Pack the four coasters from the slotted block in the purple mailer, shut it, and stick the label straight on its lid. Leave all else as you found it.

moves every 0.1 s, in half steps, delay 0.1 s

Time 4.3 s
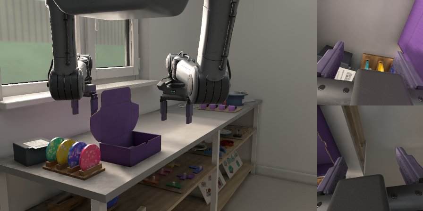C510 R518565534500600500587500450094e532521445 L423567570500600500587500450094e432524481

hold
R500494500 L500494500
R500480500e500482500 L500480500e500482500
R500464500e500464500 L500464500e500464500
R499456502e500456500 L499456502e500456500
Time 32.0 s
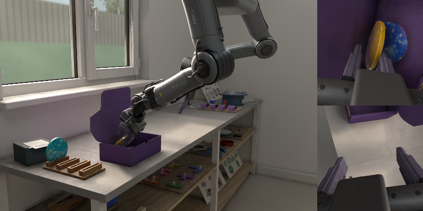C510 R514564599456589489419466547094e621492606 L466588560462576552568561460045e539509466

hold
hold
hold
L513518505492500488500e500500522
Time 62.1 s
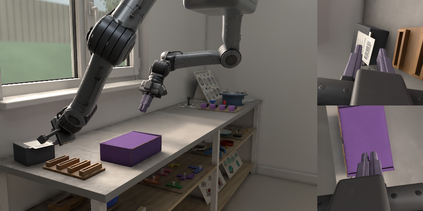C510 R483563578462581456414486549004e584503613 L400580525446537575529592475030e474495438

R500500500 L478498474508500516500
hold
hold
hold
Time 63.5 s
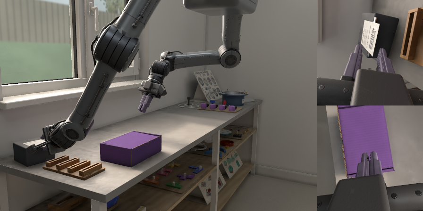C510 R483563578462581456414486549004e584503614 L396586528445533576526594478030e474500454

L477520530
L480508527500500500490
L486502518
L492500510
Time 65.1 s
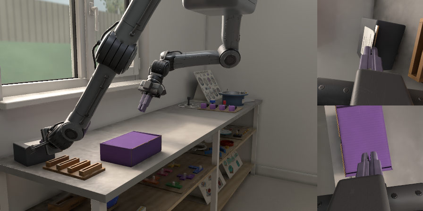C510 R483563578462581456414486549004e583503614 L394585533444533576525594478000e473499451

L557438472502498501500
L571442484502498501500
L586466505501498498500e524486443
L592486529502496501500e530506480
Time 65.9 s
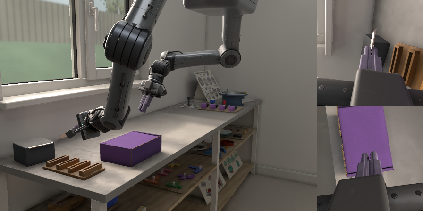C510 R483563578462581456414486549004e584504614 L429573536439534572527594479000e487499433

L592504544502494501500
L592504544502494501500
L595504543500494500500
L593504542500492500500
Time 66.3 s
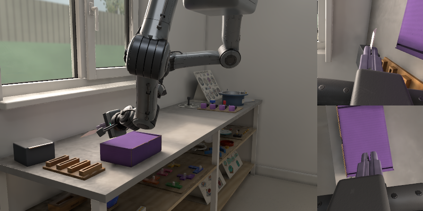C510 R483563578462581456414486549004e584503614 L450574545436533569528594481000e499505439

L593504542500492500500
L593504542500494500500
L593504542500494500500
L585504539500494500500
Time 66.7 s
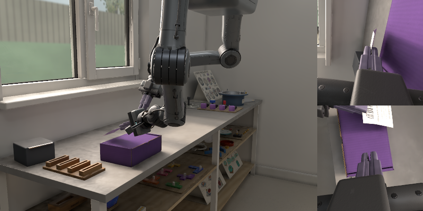C510 R483563578462581456414486549004e583503614 L473575556432534565529594482000e514510449

L555500525500496500500
L517500507
hold
hold
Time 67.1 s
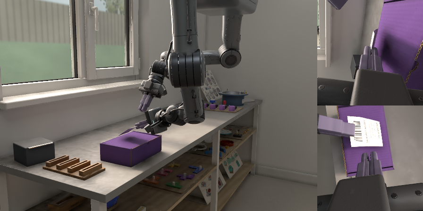C510 R483563578462581456414486549004e584503614 L480575559431534564530594483000e519511453

hold
hold
hold
hold
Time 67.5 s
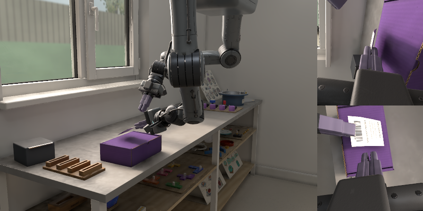C510 R483563578462581456414486549004e584503614 L480575559431534564530594483000e519511453

hold
R483520489505500493500 L503514499
R464538477511502485500 L504530495
R454544470512502481500 L505536493
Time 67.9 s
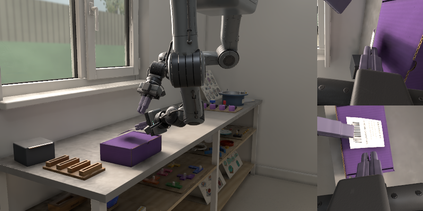C510 R479567575466585459414489549004e577505611 L480578559431533564530594483000e520511455

R456544471512502481500 L507536494
R459544474512502481500 L508534497
R459544474511502483500 L506532496
R465542475510502487500 L503520497
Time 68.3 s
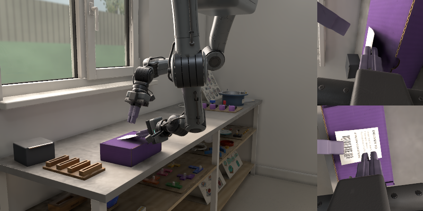C510 R469577569478592467413497550004e559506605 L482586557431533564530594483000e522512459

R474540479506502490500
R485538485503500493500
R489534489
R493532491
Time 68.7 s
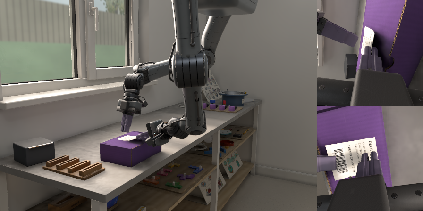C510 R465586565483594470413501550004e550505601 L482586557431533564530594483000e522512460

R495528491
R498518495
hold
L502502501500502500500
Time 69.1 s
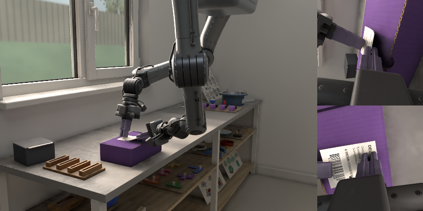C510 R464589565483594470413500550004e549505600 L482587557430534564530594483000e522512460

hold
L502498501500502500512
hold
hold
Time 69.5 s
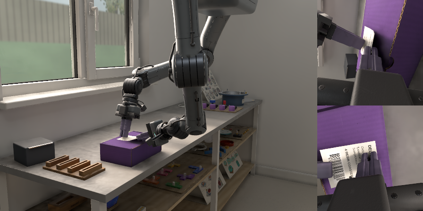C510 R464589565483594470413500550004e549505600 L482587558431534564529594483011e522512460

L500500500
L504502495
L528498479
L555498460e521494474
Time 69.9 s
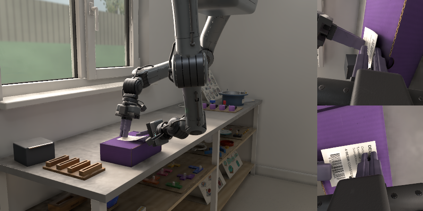C510 R464589565483594470413500550004e549505600 L484586556431533564529594483013e523511458

L567504454e530494480
L558518463e536496497
L540552475e534500533
L504566495e522504572
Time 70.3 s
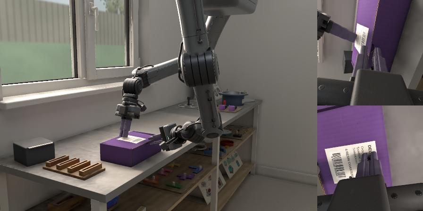C510 R464589565483594470413500550004e549505600 L496592548431534564529594482013e530510459

R504508495 L483548510e506504565
R507506492 L478520511e493504532
R519506486 L485506505e492502510
R530506480500500500500 Le497502501
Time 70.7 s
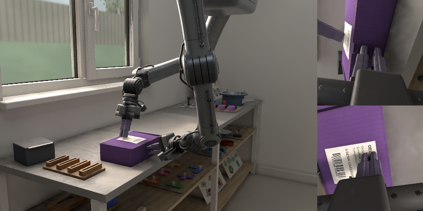C510 R466589563483594471413500550004e551505600 L492598550431533564529594483013e530511468

R535506478
R537506478 L500500500
R538506477
R540506477
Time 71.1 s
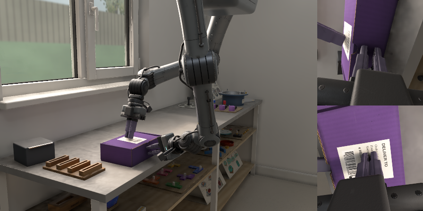C510 R472589560482594471414499550004e558507600 L493598550431534564529594482012e530511467

R539506479
R536506480
R534506480
R529506482
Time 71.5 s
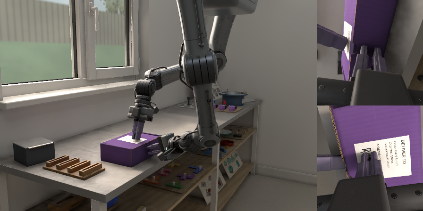C510 R479589556482594471414499550005e564508600 L493598550431534564529594482012e530511467

R521506487
hold
hold
hold
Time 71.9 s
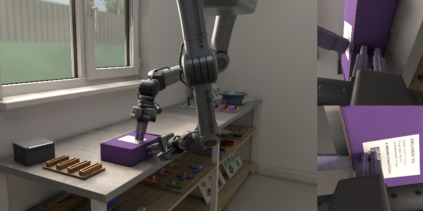C510 R481589554482594471413499550004e566509600 L493598550431534564529594482012e530511467

R505484498 L517496490
R508460501 L534488480
R519438521 L532462464
R537428541499500502540 L514434456499500497540
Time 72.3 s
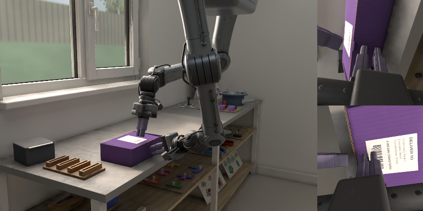C510 R485579557482594471413499550004e569509601 L498592545431534564530594482013e531510460

R548430557501500507540 L499430445497502490540
R556440564504500512540e587482542 L488436439494504482540
R561452568503498519540e608470549 L479446435492506477540
R562460571503498525540 L472450432492508473540
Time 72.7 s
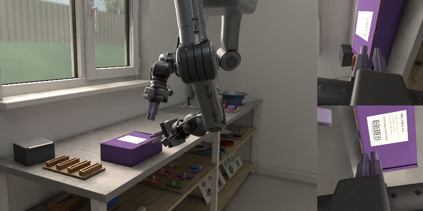C510 R498567571472592473414488550026e587504610 L495579531439547564543587476032e521504432

R565460574506498528540 L469450433492510473540
R558462569506500526537 L470450431490508472531
R535476542504500517500 L470452431490508472500
L472454437491508475500
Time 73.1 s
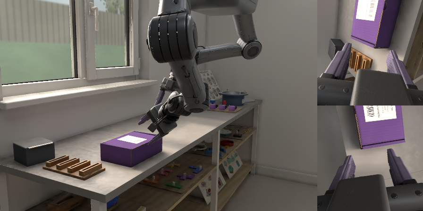C510 R508561583459588476416474549070e610491620 L490569518454562564557576467070e504488411

L478470459495504485500
hold
L505502504501500498500
hold
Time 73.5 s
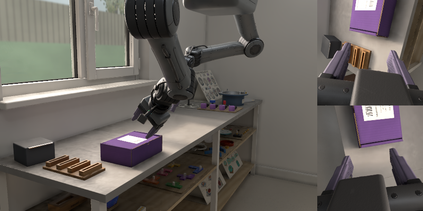C510 R508561583458588476417474549070e610491620 L487565513460567563562570465070e498481406

hold
hold
hold
hold
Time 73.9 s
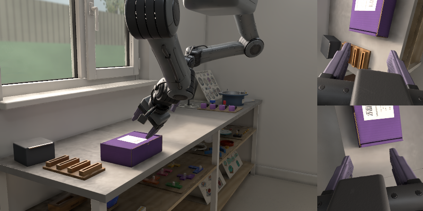C510 R508561583458588476417474549070e610491620 L487565512460567563561571465070e498481406

hold
hold
hold
hold
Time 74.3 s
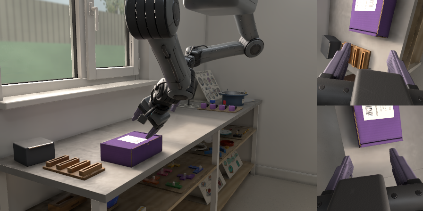C510 R508561583458588476417474549070e610491620 L487565512460567563561571465070e498482406

hold
hold
hold
hold
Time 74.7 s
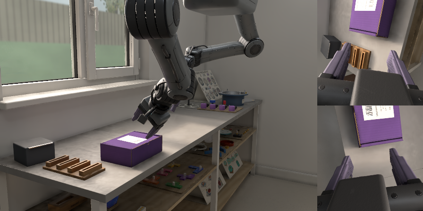C510 R508561583458588476417474549070e610491620 L487565512460567563561571465070e498482406

done
